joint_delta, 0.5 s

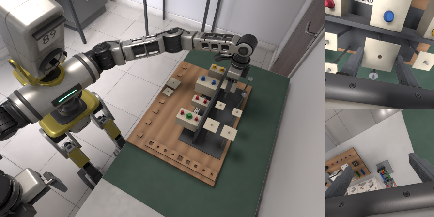R joints 150 36 -125 81 -47 104 -145, 420 -240 370, 0 0 -100, 0 100 0, 110. L joints 102 54 -83 44 83 -106 2, 503 526 197, 0 0 -100, -23 97 0, 61. Torso joints 383. Base. Camera 671 -102 877, -37 41 -83, 74 67 0

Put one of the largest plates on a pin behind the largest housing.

L471512505520505523509494 B500500500
